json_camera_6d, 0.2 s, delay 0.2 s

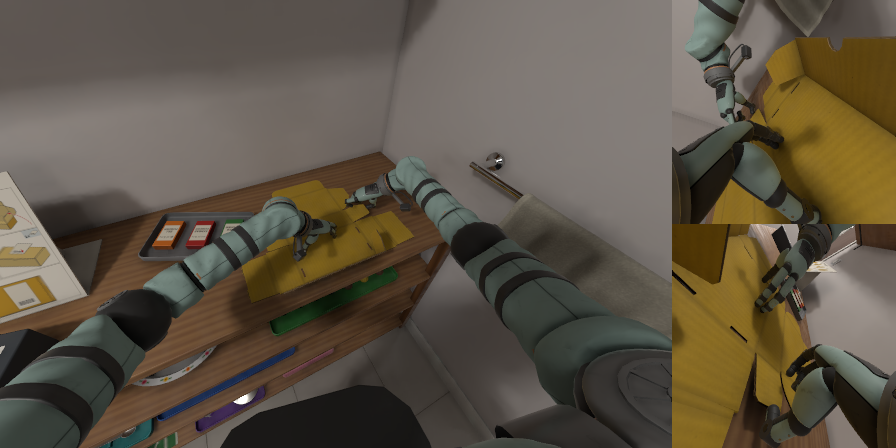R 73 -54 783, -17 43 89, -98 -5 -17, 28, tips 13 11 92, 13 66 91, 5 37 62. L -47 53 693, -9 56 82, -82 43 -38, 81, tips 13 10 102, 18 -89 104, 4 -89 105. Base. Head -13 43. Camera 1420, 2 -68 -74
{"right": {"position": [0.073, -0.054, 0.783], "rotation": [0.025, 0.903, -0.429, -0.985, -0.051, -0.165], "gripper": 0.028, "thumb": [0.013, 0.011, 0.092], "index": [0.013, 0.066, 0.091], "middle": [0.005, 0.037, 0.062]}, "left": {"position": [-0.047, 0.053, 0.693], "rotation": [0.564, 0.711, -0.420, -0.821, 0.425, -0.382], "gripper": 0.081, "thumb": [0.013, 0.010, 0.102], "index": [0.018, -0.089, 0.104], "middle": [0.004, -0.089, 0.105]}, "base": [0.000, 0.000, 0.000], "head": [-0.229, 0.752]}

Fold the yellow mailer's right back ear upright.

{"right": {"position": [0.058, -0.062, 0.764], "rotation": [0.020, 0.901, -0.433, -0.984, -0.058, -0.166], "gripper": 0.012, "thumb": [0.018, 0.017, 0.089], "index": [0.013, 0.066, 0.091], "middle": [0.005, 0.037, 0.063]}, "left": {"position": [-0.049, 0.059, 0.700], "rotation": [0.567, 0.706, -0.423, -0.818, 0.424, -0.388], "gripper": 0.072, "thumb": [0.017, 0.005, 0.103], "index": [0.018, -0.089, 0.104], "middle": [0.004, -0.082, 0.107]}, "base": [0.000, 0.000, 0.000], "head": [-0.229, 0.752]}
